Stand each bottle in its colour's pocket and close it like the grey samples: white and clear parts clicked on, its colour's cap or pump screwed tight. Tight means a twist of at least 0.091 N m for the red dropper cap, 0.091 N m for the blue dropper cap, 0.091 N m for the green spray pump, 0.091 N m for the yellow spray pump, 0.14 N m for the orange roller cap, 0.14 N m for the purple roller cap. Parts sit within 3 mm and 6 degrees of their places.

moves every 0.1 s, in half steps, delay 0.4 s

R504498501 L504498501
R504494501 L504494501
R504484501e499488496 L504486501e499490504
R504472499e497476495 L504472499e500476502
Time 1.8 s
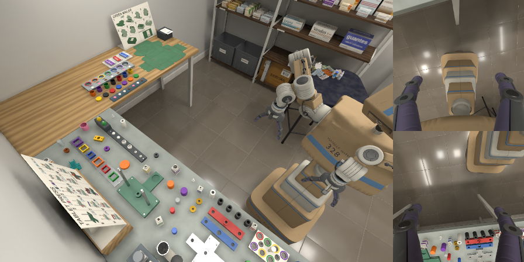C553 R598695405500600500564500423126t500426646i500574647e627628453 L649718332500600500436500577126t500575646i500426647e702640312

R504460499e497462497 L504460499e499464504
R504450499e499456496 L502452498e501458506
R502440500e504450491 L502442500e502452511
R502442500e502452490 L504442501e502452509
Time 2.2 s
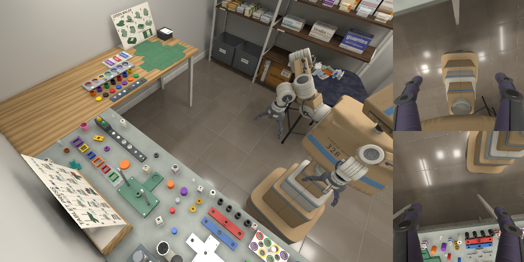C553 R599693405500600500564500423126t500426646i500574647e627627453 L649716332500600500436500577126t500575646i500426647e702640312

R504450501e499454494 L504448501e501456506
R504454499e497458497 L504456499e499458504
R502452498e497456497 L502454498e499456504
R502452498e497456497 L504454499e499456504
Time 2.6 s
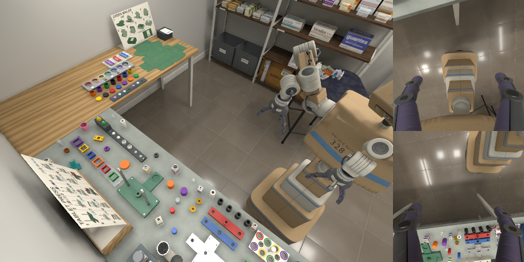C553 R598683405500600500564500423126t500426646i500574647e628618452 L649706332500600500436500577126t500575646i500426647e703631313

R504452499e498456498 L504452501e499456504
R504454499e498456498 L504454501e499458504
R504452501e498456498 L504454501e497458503
R504452501e498456498 L504454499e499458504
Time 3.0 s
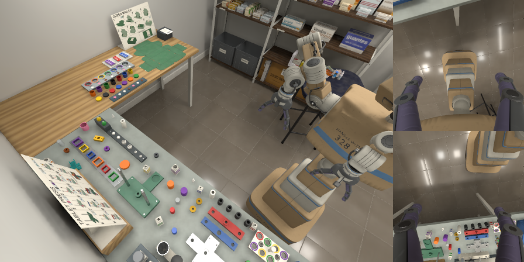C553 R598673405500600500564500423126t500426646i500574647e628609452 L649696332500600500436500577126t500575646i500426647e703621314

R504454501e497458497 L504454499e499458504
R504456499e497458497 L504454499e497458503
R504454499e498456498 L504452501e497458503
R504452499e498456498 L504452501e499456504
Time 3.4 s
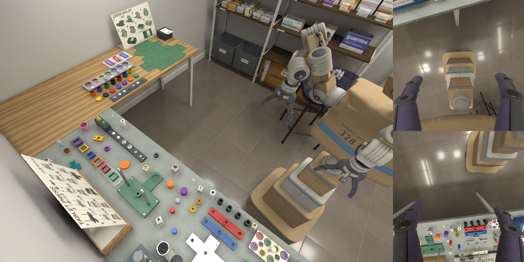C553 R598664405500600500564500423126t500426646i500574647e628599452 L649687332500600500436500577126t500575646i500426647e703612315

R504456501e496458499 L504458499e498458502
R504466501e489464502 L504468499e495464497
R504480499e491478502 L504482501e494478499
L502492500
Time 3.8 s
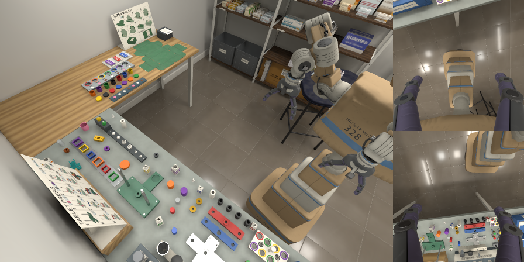C553 R598655405500600500564500423126t500426646i500574647e628591452 L649678332500600500436500577126t500575646i500426647e703603315

L504498499
R504496501
hold
hold
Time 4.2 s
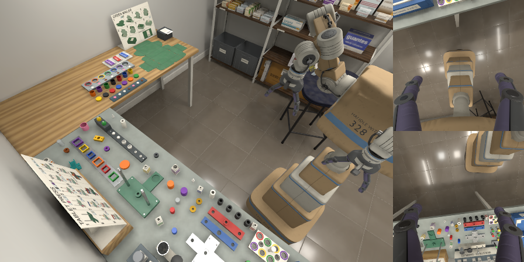C553 R599650405500600500564500423126t500426646i500574647e627583453 L649673332500600500436500577126t500575646i500426647e703595314

L524498485
L546498467
L573496446
L594492435
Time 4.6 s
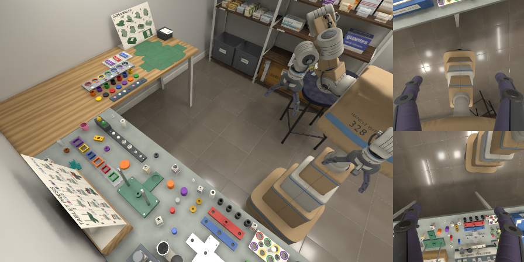C553 R599650405500600500564500423126t500426646i500574647e627583453 L649673331500600500436500577126t500575646i500426647e703595314

L604490428
L606490429
L606492429
L604492428e602492446
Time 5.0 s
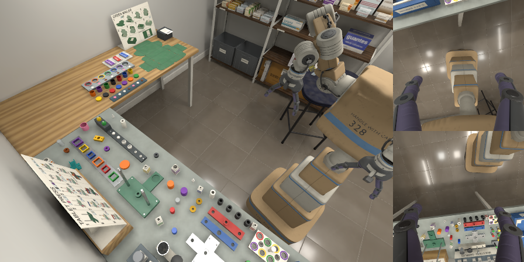C553 R598650405500600500564500423126t500426646i500574647e627583453 L659673324500600500436500577126t500575646i500426647e709593305

L601492430e607490462
L598492433e603496469
L579494448
L555496463
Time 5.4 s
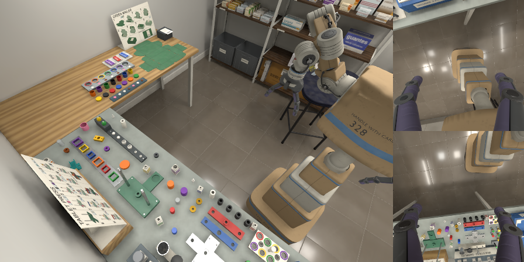C553 R599650405500600500564500423126t500426646i500574647e627583453 L679672309499600500436499577126t500575646i500426647e727591287

L527496479
hold
hold
hold
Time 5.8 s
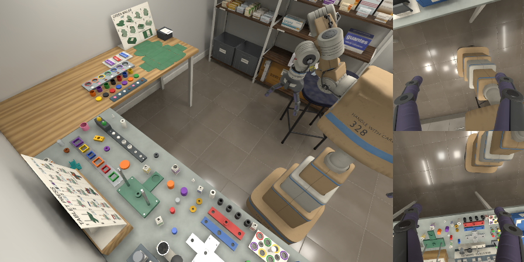C553 R599650405500600500564500423126t500426646i500574647e627583453 L697671297499600500436499577126t500575646i500426647e748591279

L503498503
hold
hold
R498496508500502502500
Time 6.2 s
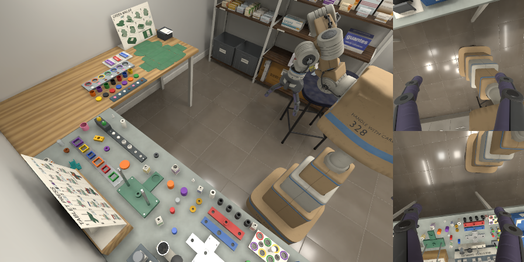C553 R599650405500600500564500423126t500426646i500574647e627583453 L699671295500600500436500577126t500575646i500426647e751592278

R492496517497508503500
R485494530495512503500
R478494542495518505500
R474496556493522505500
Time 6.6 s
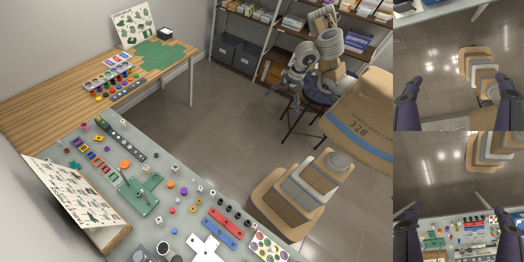C553 R599650405500600500564500423126t500426646i500574647e627583453 L699671295500600500436500577126t500575646i500426647e751592278

R471498567490526506500e518508551
R469504577491530504500e520514560
R471512584489534504500e518522565
R475522589487536501500e515534573
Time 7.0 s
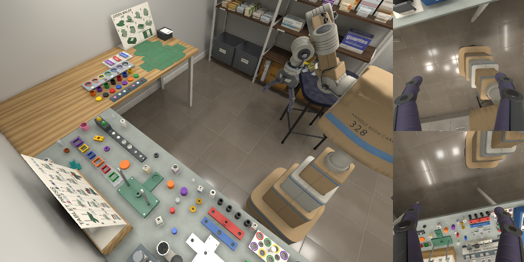C553 R594649413497600496554498416126t500426646i500574647e628585460 L699671295500600500436500577126t500575646i500426647e751592278

R481534588486536499500e514542575
R487550587485536495500e514554577
R494564576483534492500e510564574
R500578564482532488500e504576568
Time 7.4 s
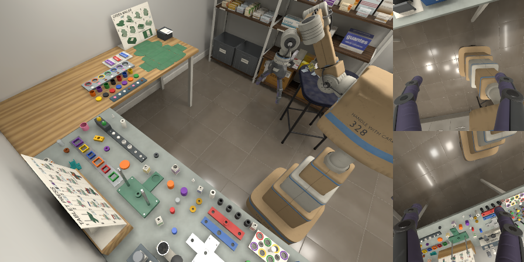C553 R587652430493599488534491406126t500426646i500574647e632590475 L699671295500600500436500577126t500575646i500426647e751592278

R507590544483528486500e497584561
R514602521483522484500e489590549
R521606498483516482500e484592537
R526608475486508481500e471596522
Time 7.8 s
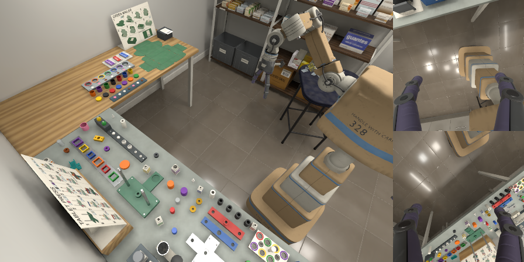C553 R585662444494597478513479403126t500426646i500574647e634599487 L699671295500600500436500577126t500575646i500426647e751592278

R530602455488502479500e461592508
R534598438492494482500e453588492
R537586426495490485500e449576481
R537574422499484487500e444564467
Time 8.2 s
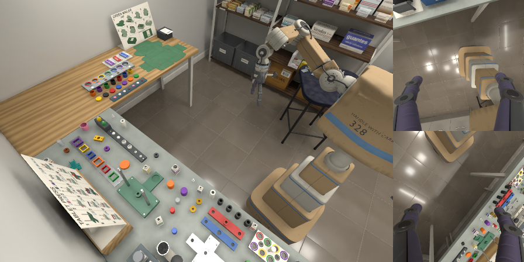C553 R588684447502594466495466406126t500426646i500574647e633617498 L699671295500600500436500577126t500575646i500426647e751592278

R538562420502482492500e440552456
R537552424505478497500e442542448
R531540433508478502500e444524445 Le496498499
R526532446511478505500e449510444
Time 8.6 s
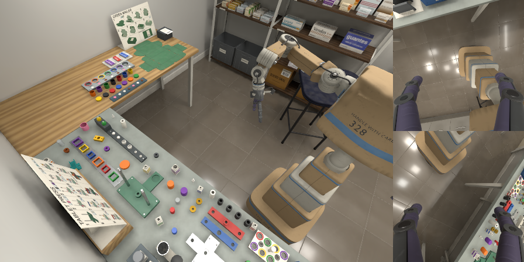C553 R594703433515591461495461408126t500426646i500574647e624635497 L699671295500600500436500577126t500575646i500426647e751592278

R516522456514478509500e452492440 Le496500499
R511518468516478512500e457482442
R502510480517480516500e467472446
R498506491519484518500e472468449
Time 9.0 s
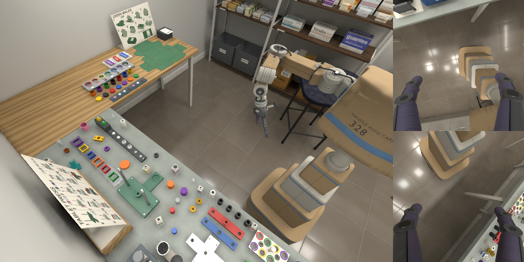C553 R600714419523592468508465407126t500426646i500574647e613643488 L699671295500600500436500577126t500575646i500426647e751592278

R490502498517488518500e479466456
R487498503517490518500e482466459
R484494509515492518500e489464467
R483492511513492515500e492466472
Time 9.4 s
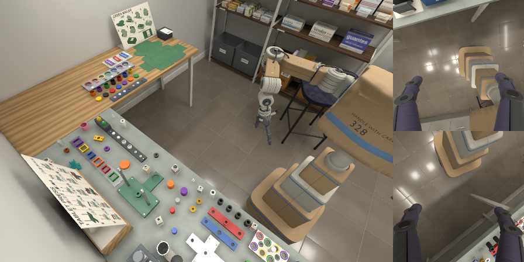C553 R601718413518597482525478406126t500426646i500574647e604640476 L699671295500600500436500577126t500575646i500426647e751592278

R483490511512494513500e494468478
R488490510510496510500e496474483
R492494508507498508500e497484485
R497494505503500505500
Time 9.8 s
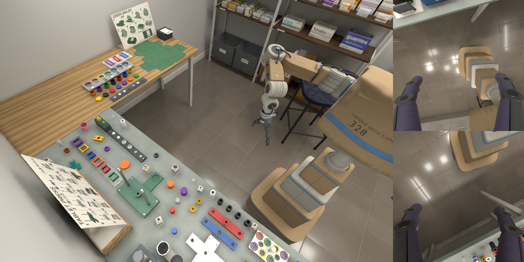C553 R597718414507600494533492406126t500426646i500574647e601633469 L699671295500600500436500577126t500575646i500426647e751592278

R500496502502500502500
hold
hold
hold
